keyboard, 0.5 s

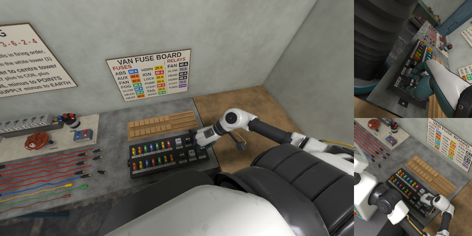R 120 630 263, -1 100 0, -97 -1 -24, 23, tips 15 27 124, 23 64 125, 7 65 125, -10 42 56, -22 41 51. Base. Head -25 55. Camera 720, 0 82 57, 100 0 0

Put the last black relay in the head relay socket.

> a1 f8 x15
